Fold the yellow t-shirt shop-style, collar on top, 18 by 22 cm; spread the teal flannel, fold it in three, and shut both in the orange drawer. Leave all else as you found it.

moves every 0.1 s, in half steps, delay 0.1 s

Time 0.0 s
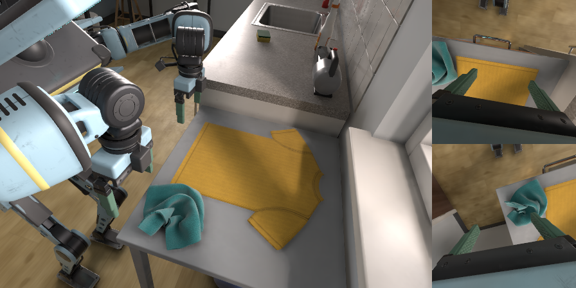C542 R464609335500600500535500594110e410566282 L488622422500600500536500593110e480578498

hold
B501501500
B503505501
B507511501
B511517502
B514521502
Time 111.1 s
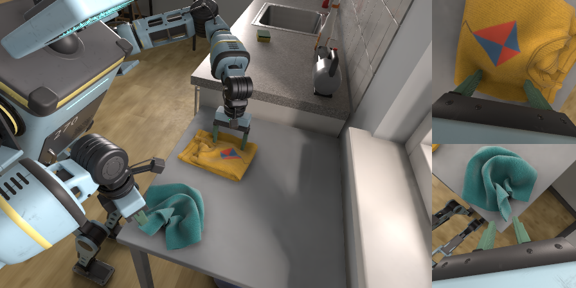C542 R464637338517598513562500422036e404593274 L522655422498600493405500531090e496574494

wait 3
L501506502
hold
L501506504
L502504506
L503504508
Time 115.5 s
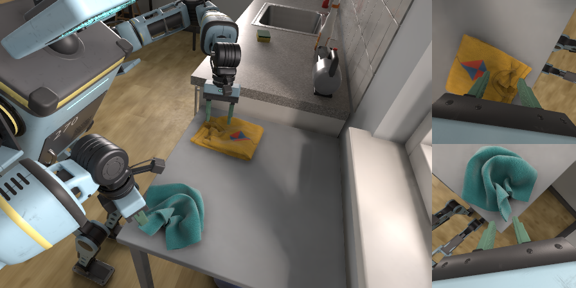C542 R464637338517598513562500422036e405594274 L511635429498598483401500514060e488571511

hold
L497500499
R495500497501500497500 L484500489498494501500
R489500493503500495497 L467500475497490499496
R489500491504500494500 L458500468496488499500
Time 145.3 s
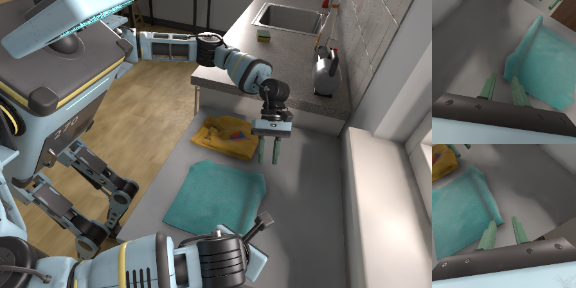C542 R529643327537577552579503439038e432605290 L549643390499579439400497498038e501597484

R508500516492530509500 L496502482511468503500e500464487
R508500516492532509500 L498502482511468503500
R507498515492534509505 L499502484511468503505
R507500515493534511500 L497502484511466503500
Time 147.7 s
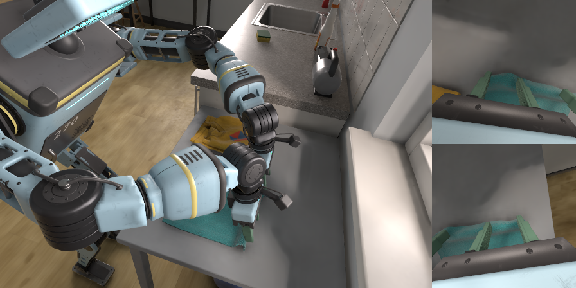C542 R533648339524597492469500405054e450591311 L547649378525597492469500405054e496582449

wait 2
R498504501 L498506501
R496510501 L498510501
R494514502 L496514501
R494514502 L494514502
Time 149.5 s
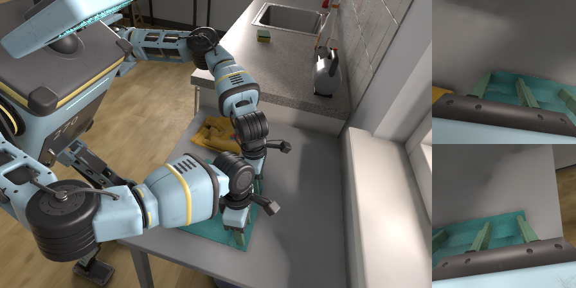C542 R529656341524597492469500405054e449595308 L543656379525596491468500405054e497583451

hold
R504504499 L502508499
R508502497 L506506498
R509502497 L509506497
R511504496 L511506496
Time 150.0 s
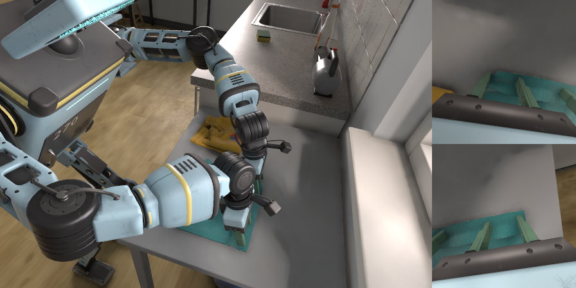C542 R530656340524597492469500405054e449595308 L543656379525597492468500405054e497583450

R513504496 L513506496
R513502496 L513506496
R515502495 L513506496
R515504495 L513506496
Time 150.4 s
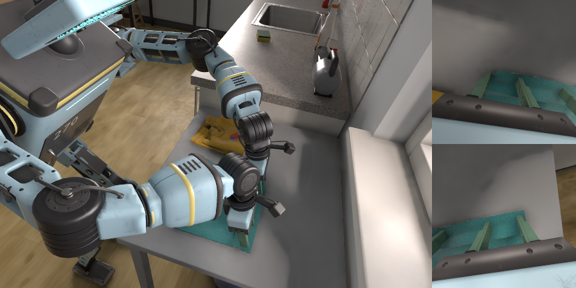C542 R532656340524597492469500405054e450595310 L546656378525597492469500405054e497584449

R513502496 L513506496
R513502496 L513506496
R513502496 L511506496500500500500
R511500496 L509504495
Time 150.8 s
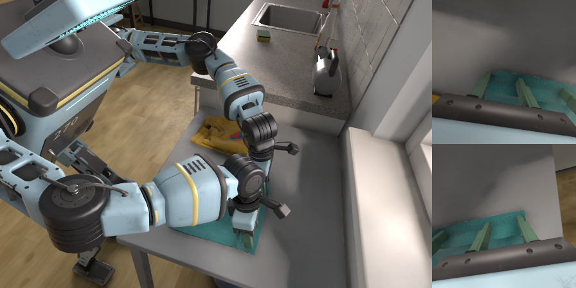C542 R534656339524597492469500405054e451596312 L548656377525597492469500405054e496586447

R508490497 L507494496
R504480499499500498497 L504482499500500500497
R500470500499494498500 L502474499498506501500
R496470499500490500500 L498470501498512501500
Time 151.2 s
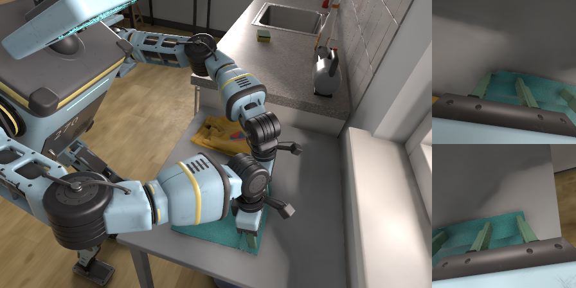C542 R536654338524597492469500405051e452595313 L549654377524597492469500405051e496585445

R494472500500488500500 L497470503500514500500
R494474500500486500500 L493474504500512500500
R493478498500486500500 L494480506500512500500
R491486499500490500497 L496484506500510500497
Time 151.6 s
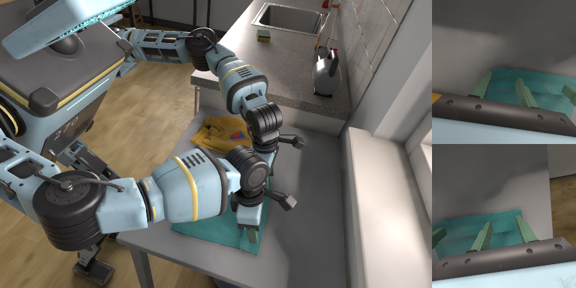C542 R535648338525597494477500403051e450592311 L548648377524597490460500408051e496582448

R494494500500494500497 L495492504500506500500
R497498499
hold
hold
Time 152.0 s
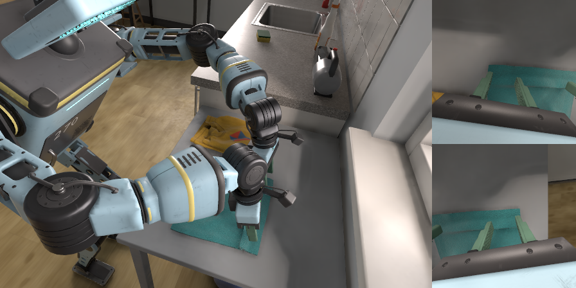C542 R534646338526596495483500402048e449591309 L548646378523597488456500410048e497580451

hold
hold
R500500500500490500500 L500500500498510501500
R500500500501480497500 L498500501497520499500
R498500501503476497500 L498502501497526497500
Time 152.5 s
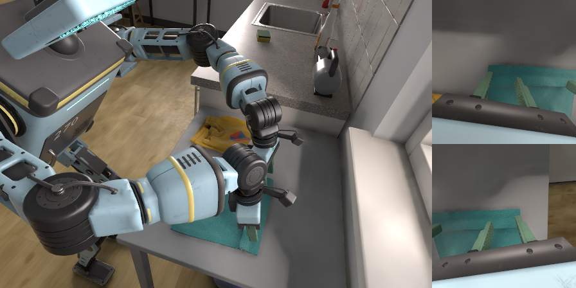C542 R534646338526596497487500401048e449591309 L548646378523596487452499412048e497581451

R498500501503474495500 L497502499497528497497
R497502499501470496500 L498502501495528497500
R498502501501468496497 L496502501495530497500
R498502501501468496500 L496502501495532497500
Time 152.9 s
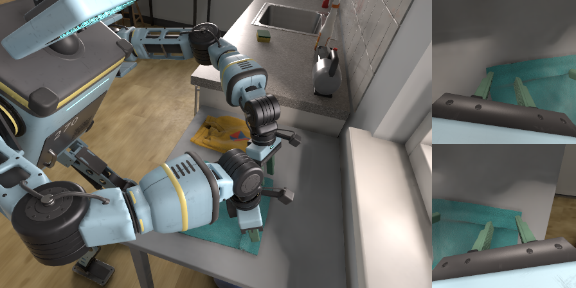C542 R533646338529596503505501400048e447592305 L547646378522596480437498423045e498581456

R498502501503466495500 L496502499495534497500
R499504503503464495500 L497502499494536496500
R498504501503464495500e490504489 L496504499494536496497
R497504503503464495500 L496506499495536497500
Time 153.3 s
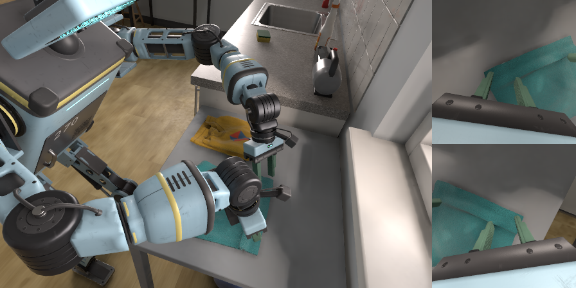C542 R533646339531594513534502406045e445595302 L546647378518594471417498444045e499584461

R496502501502464493496 L496504499495536497500
R496504501502464493500 L496506499495536497500
R496504501503464495500 L496504499494538496500
R497506503503464495500 L496506499495538497500
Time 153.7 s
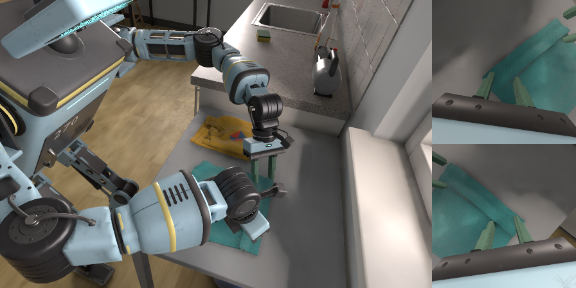C542 R532647339530592523558501418041e443596300 L545648378511592463405498468042e500587464

R499506503503464495500 L496506499495536497500
R496506501501464497500 L496508499497534497497
R496506501501464497500 L496508499497534499497
R497506503501466497500 L496508499496534501500
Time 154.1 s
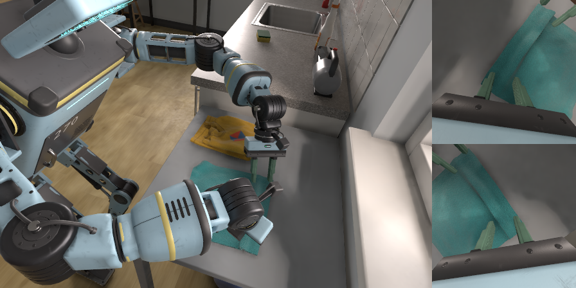C542 R531648339526591532577500437041e443599300 L544649378502591459400500495039e501591465

R497508503502468499500 L494508500496532501500
R496512501502470499500 L496508499498530501500
R496510501504472499500 L496510499498528501500
R496510501502474499500 L495508497498528501500
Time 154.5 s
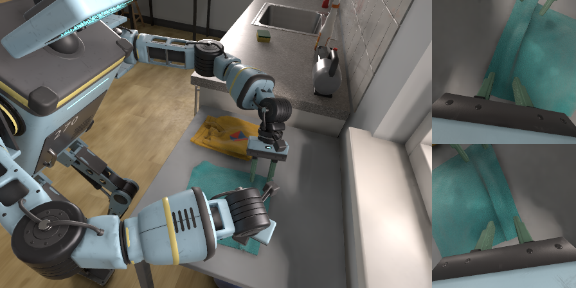C542 R531650340519590539590500456041e445601303 L543651378492590458402499518039e501596463

R496510501502478499500 L496508501497524499500
R498510501500486500500 L498508501497514499500
R500512500 L500510500500504500500
R500514500 L499512498
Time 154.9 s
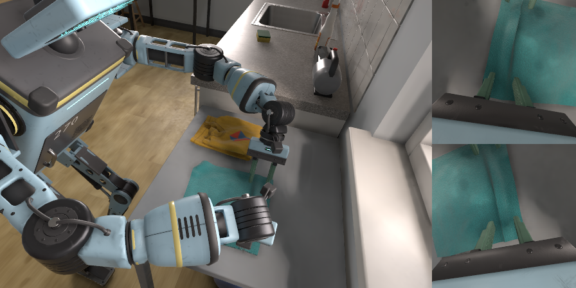C542 R530652340513590542595500469041e446603305 L543653378486590458405500531039e500598460

R500516500 L500516500
R500514500 L501514502
R500512500 L501512502
R500508500500500500497
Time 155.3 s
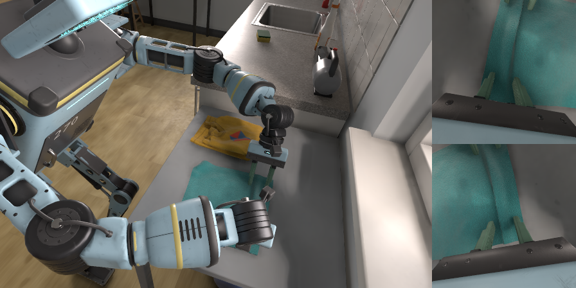C542 R530655340513590542595500469041e447604306 L543655378486590458405500531039e500600459

R500504500500500500509
R500504500 L502506499
hold
hold
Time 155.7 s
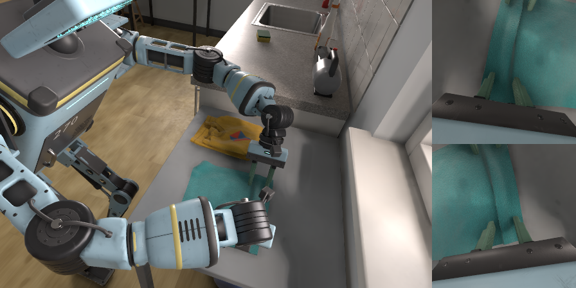C542 R530655340514590542595500469040e447605306 L543655378486590458405500531039e500600459

hold
R502504499500500500503 L502506499
R504504499500500500508 L506506498500500500503
R506504498 L508506497
R508504497500500500504 L508506497502500499503
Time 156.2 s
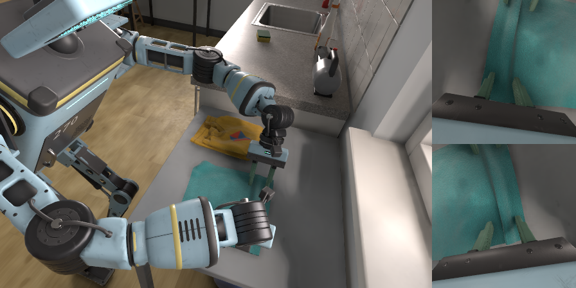C542 R530655340514590542595500469048e447605306 L543655378486590458405500531040e500600459

R509504497 L508506497
R508504497500500500505 L509506497
R508504497 L509506497
R509502497500500500505 L509506497
